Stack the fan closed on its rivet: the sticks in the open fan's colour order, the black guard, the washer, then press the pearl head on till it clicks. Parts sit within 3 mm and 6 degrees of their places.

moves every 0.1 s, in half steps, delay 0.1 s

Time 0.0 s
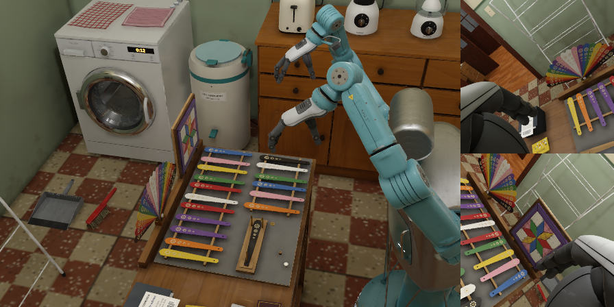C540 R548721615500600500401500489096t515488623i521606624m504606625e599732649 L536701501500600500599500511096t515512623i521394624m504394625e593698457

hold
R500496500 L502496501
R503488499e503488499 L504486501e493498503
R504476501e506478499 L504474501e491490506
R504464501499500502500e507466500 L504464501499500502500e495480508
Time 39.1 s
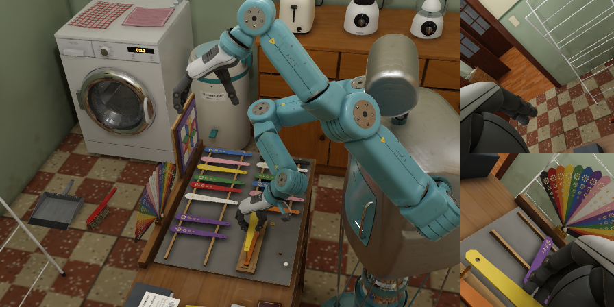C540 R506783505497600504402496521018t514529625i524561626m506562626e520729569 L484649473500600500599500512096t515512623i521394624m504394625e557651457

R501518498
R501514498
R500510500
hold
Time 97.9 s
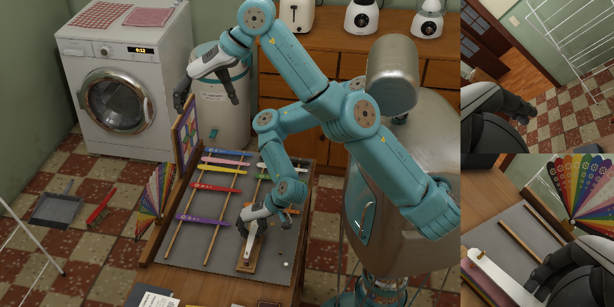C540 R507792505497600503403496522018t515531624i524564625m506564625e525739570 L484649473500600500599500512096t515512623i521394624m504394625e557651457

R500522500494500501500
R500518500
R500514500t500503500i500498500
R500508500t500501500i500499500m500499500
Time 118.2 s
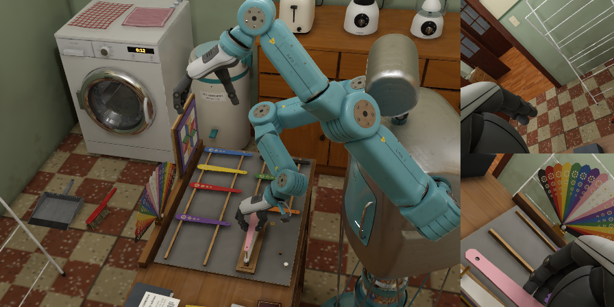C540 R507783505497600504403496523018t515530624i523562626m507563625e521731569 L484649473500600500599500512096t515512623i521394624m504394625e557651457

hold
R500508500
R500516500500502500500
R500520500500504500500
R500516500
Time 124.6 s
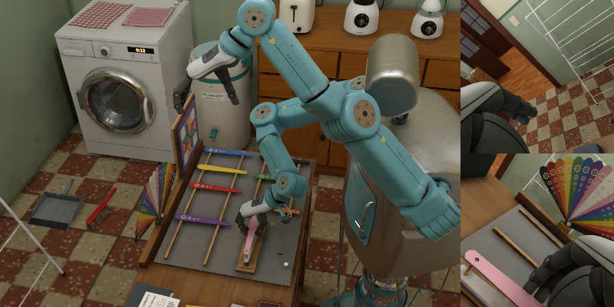C540 R506788505495600499403496524018t515529624i523562626m506563625e522734572 L484649473500600500599500512096t515512623i521394624m504394625e557651457

hold
R500502500500502500500
R500504500
R500506500
R502508501
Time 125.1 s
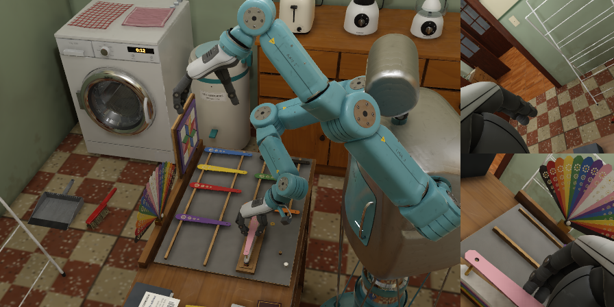C540 R506788505495600499403496524018t515529624i523562626m506563625e523734571 L484649473500600500599500512096t515512623i521394624m504394625e557651457

hold
R500502500
hold
hold
R500508500
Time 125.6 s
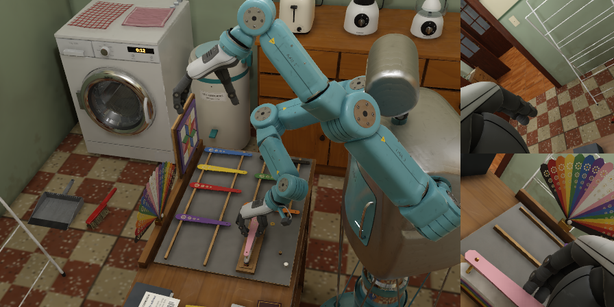C540 R507789505495600499403496524018t515529624i523562626m506563625e523735571 L484649473500600500599500512096t515512623i521394624m504394625e557651457

R500516500
R500522500
R500522500
R500520500498500499500
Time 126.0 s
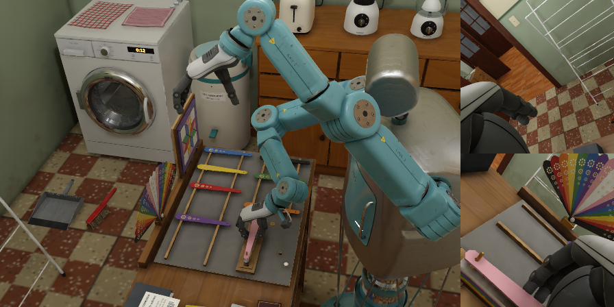C540 R507793505495600499403496524018t515529624i523562626m506563625e523736571 L484649473500600500599500512096t515512623i521394624m504394625e557651457

R500516500t500504499i500498499
Rt500501500i500499500m500499500
Rt500499500i500501500m500501500
Rt500498500i500501500m500502500
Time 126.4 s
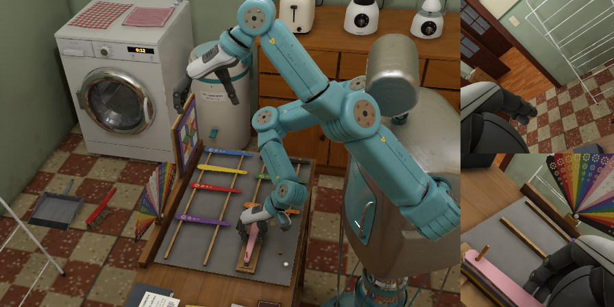C540 R507795505496600498403496524019t515529624i524562626m506563625e524738572 L484649473500600500599500512096t515512623i521394624m504394625e557651457

Rt500498500i500502500m500502500
Rt500498500i500503500m500503500
Rt500498500i500505500m500503500
hold
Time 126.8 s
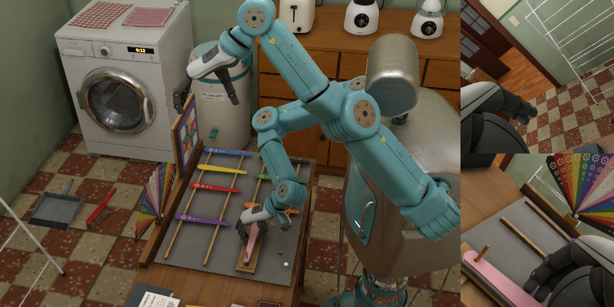C540 R507795505496600498403496524024t514527624i524565626m506566625e524738572 L484649473500600500599500512096t515512623i521394624m504394625e557651457

Rt501499500
hold
R500498500
R500482500
R496460502e491478503
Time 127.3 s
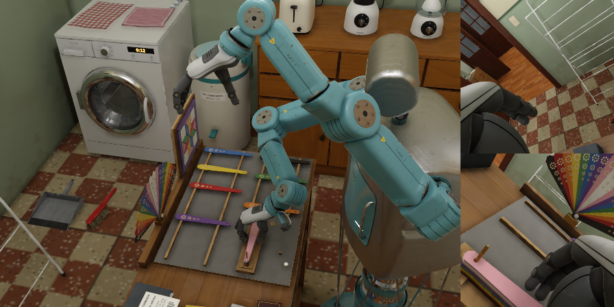C540 R507795505496600498403496524028t515526624i524568626m506568625e524738572 L484649473500600500599500512096t515512623i521394624m504394625e557651457

R478444515e486462517
R457440532500498500500
R433460547500488500500
R419484557500476500500
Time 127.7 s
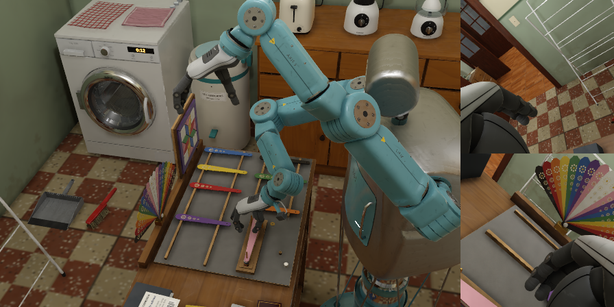C540 R502785508495600498403496524028t515526624i524568626m506568625e522731576 L484649473500600500599500512096t515512623i521394624m504394625e557651457

R426496554502458501500
R441498543502440501500e526462584
R454500534500432500500e529462576
R457500532500430500500e528464564
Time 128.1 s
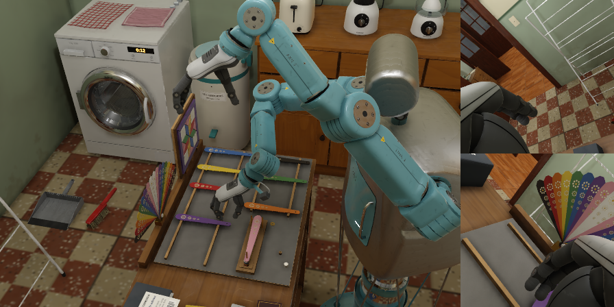C540 R487783519496600498400496495028t515526624i524568626m506568625e526723593 L484649473500600500599500512096t515512623i521394624m504394625e557651457

R460502529500430500500
R464502526500432500500
R466502523500436500500
R470502521500442500500e496462502
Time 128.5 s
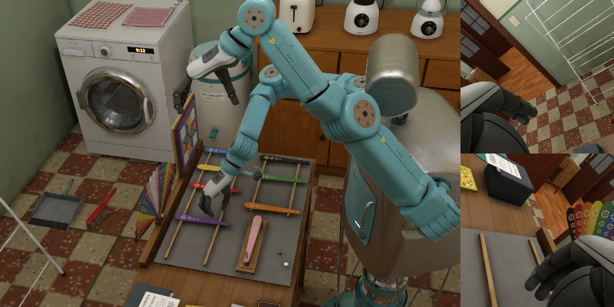C540 R479783525498600497415497448028t515526624i524568626m506568625e531716603 L484649473500600500599500512096t515512623i521394624m504394625e557651457

R471506519500446500500e491470492
R472512517500450500500e492496487
R475518517500452500500e494532487
R478532515500448500500e497562479
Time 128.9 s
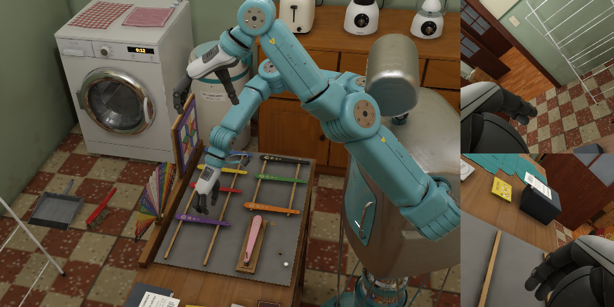C540 R473784529500600497441497419028t515526624i524568626m506568625e529712603 L484649473500600500599500512096t515512623i521394624m504394625e557651457

R482550512500440500500
R488556507499448502500
R496548502499470502500
R499532502
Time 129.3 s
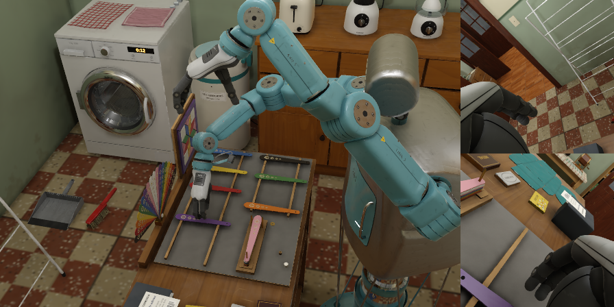C540 R469793532501600496475497403028t515526624i524568626m506568625e528725596 L484649473500600500599500512096t515512623i521394624m504394625e557651457

R500516500
R500506500
hold
hold
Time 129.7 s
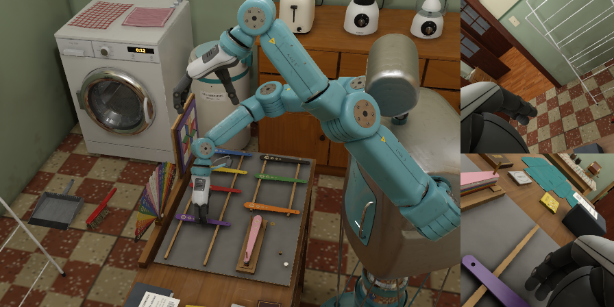C540 R469798532501600496479496402028t515526624i524568626m506568625e527728593 L484649473500600500599500512096t515512623i521394624m504394625e557651457

hold
R499506502
R499514502
R500516500
R501516498
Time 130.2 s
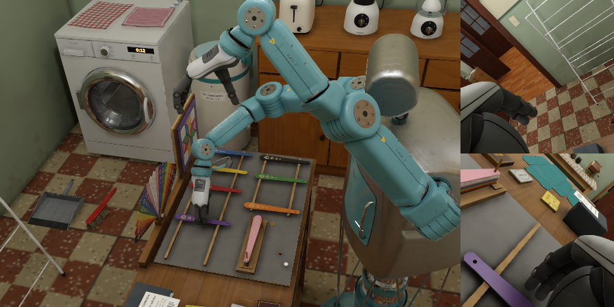C540 R469799532501600496479497402028t515526624i524568626m506568625e528728593 L484649473500600500599500512096t515512623i521394624m504394625e557651457

R500512500
R500510500t500502500i500496499m500498500
Rt500505500i500494499m500495500
Ri500495500
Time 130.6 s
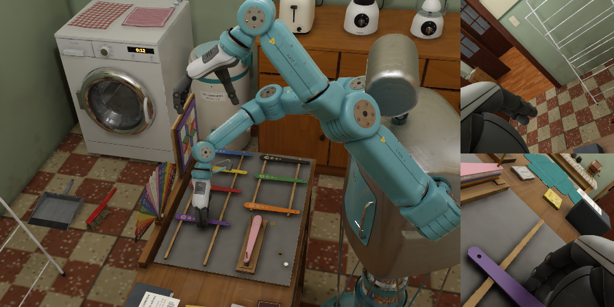C540 R469802532501600496479497402027t515526624i524568625m506568625e528730592 L484649473500600500599500512096t515512623i521394624m504394625e557651457

Rt500504500i500496500m500495500
Rt500501500i500501500m501500500
Rt500504499i500500499m500499499
R500498500
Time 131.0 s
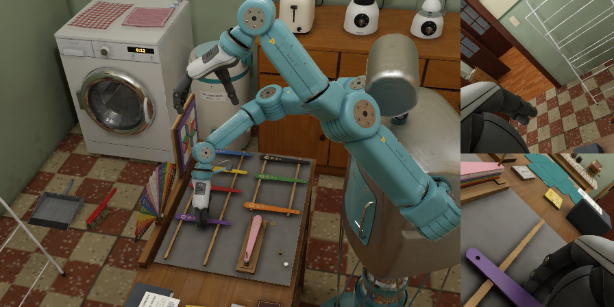C540 R469802532501600496479497402020t515529624i524564625m506564626e528730592 L484649473500600500599500512096t515512623i521394624m504394625e557651457

R500482500t500504499i500497500m500497499
R500462500500504500500
R503438499500520500500
R508424496502538501500e507434548
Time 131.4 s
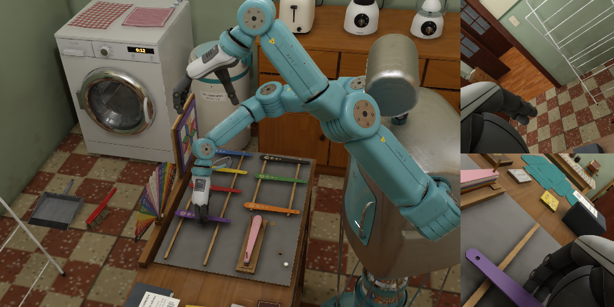C540 R469797532501600496477497403019t515530624i524563625m507563625e528728594 L484649473500600500599500512096t515512623i521394624m504394625e557651457

R518432488502548501500t500504499
R529450481501550498500
R535466475501550498500
R536480474500548500500
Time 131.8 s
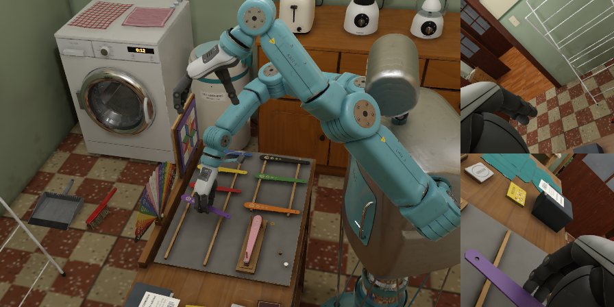C540 R473784530499600498446498416018t515530624i524563625m507563625e530715602 L484649473500600500599500512096t515512623i521394624m504394625e557651457

R538490472500548500500
R541496470502554501500
R545498465502562501500
R549498463501566503500
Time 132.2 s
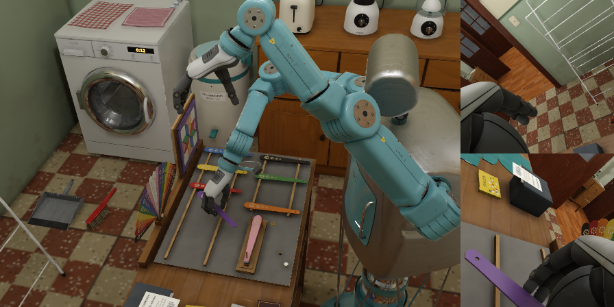C540 R482782523498600500419499441018t515530624i524563625m507563625e530713603 L484649473500600500599500512096t515512623i521394624m504394625e557651457

R550498461501568503500
R552498460501568503500
R555500460503566502500
R559502457503564502500
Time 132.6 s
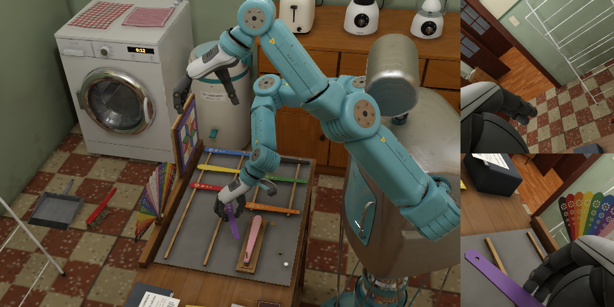C540 R493782515497600501401497485018t515530624i524563625m507563625e525721593 L484649473500600500599500512096t515512623i521394624m504394625e557651457

R564502454502560501500e476536391
R556504458502544501500
R540508471503524499500
R524510485
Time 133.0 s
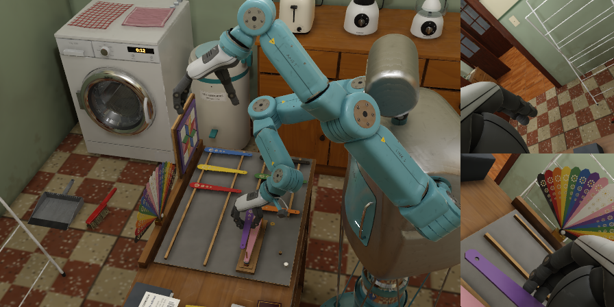C540 R504782506496600504402496521018t515530624i524563625m507563625e521728573 L484649473500600500599500512096t515512623i521394624m504394625e557651457

R511506495
hold
hold
R500502500
R500508500
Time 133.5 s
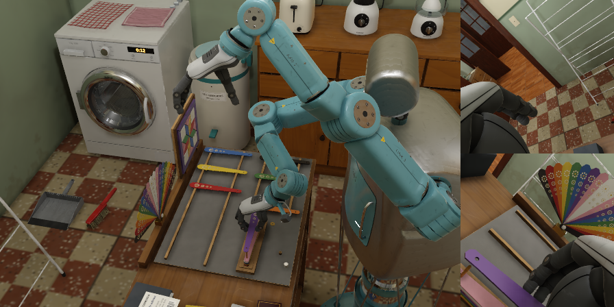C540 R507783505497600504403496523018t515530624i524563625m507563625e521730569 L484649473500600500599500512096t515512623i521394624m504394625e557651457

R500514500
R500514500
R500512500
R500510500
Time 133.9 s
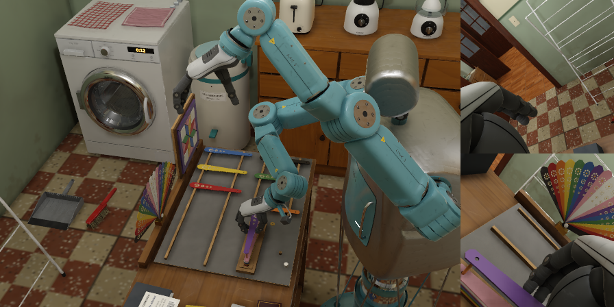C540 R507785505497600504403496523018t515530624i524563625m507563625e521732569 L484649473500600500599500512096t515512623i521394624m504394625e557651457

R498510499
R498508499
R500506500
R502504501
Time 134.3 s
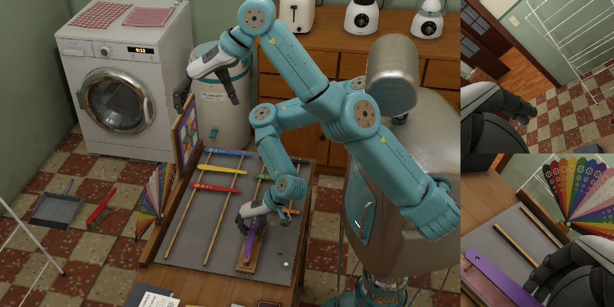C540 R506787505497600504403496523018t515530624i524563625m507563625e521733569 L484649473500600500599500512096t515512623i521394624m504394625e557651457

Rt501504499
hold
hold
R500508500499498502500
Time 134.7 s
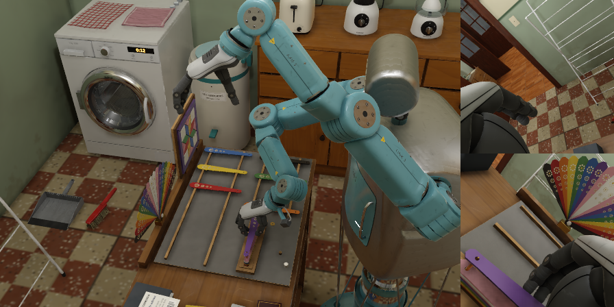C540 R507788505497600504403496523018t516530624i524563625m507563625e522733569 L484649473500600500599500512096t515512623i521394624m504394625e557651457

R500518500496498502500
R500524500492500502500
R499524502492500502500
R500522500494500501500e504506508
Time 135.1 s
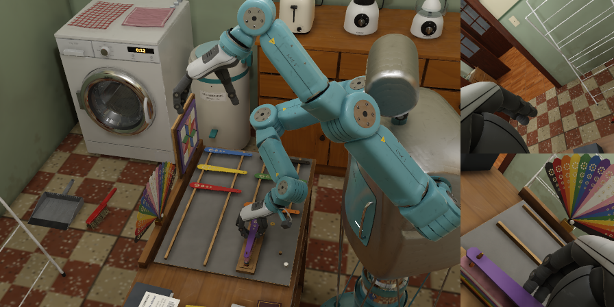C540 R507791505496600501403496523018t516530624i524563625m507563625e523735570 L484649473500600500599500512096t515512623i521394624m504394625e557651457

R500518500t501503500m500498500e502502504
R500510500t500501500i500499500m500499500
Rt500499500i500501500m500501500
Ri500502500m500502500
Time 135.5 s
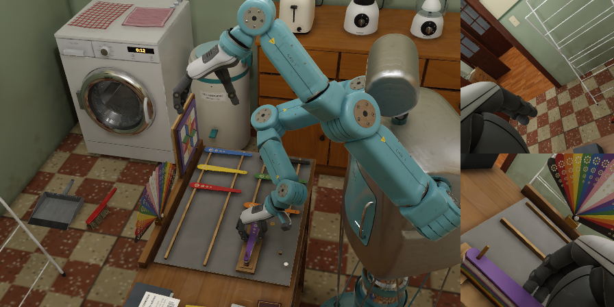C540 R507795505496600499403496523019t516529624i524563626m507563626e523736571 L484649473500600500599500512096t515512623i521394624m504394625e557651457

Rt500498500i500502500m500502500
Rt500497500i500503500m500503500
Ri500504500m500503500
hold
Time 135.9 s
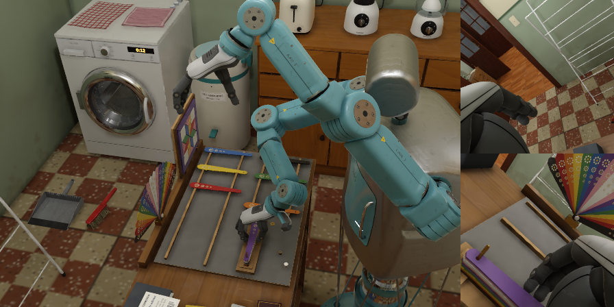C540 R507795505496600499403496523025t516527624i524566626m507566625e523736571 L484649473500600500599500512096t515512623i521394624m504394625e557651457

hold
hold
R500496500
R500478500
R498460506499498502500
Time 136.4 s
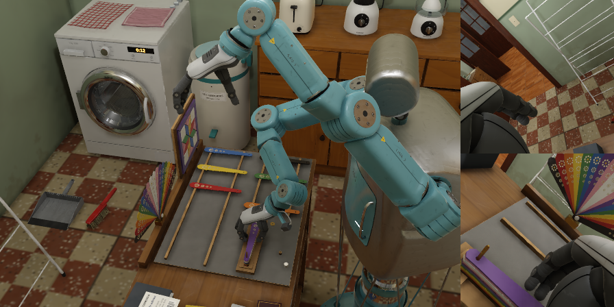C540 R507795505496600499403496523028t516526624i524568626m507568626e523736571 L484649473500600500599500512096t515512623i521394624m504394625e557651457

R495446533500492500500
R490446563500482500500
R484464597500464500500e526442635
R481488619500446500500e561436669
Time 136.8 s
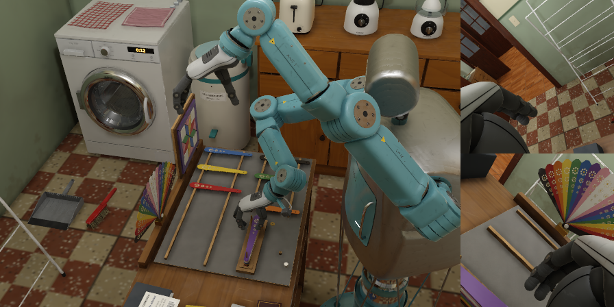C540 R506785511495600498401496516028t516526624i524568626m507568626e523730580 L484649473500600500599500512096t515512623i521394624m504394625e557651457

R483498625501436498500e594438674
R484500619501430498500e612442653
R484500612501428498500e619444621
R484500604500430500500e606448586
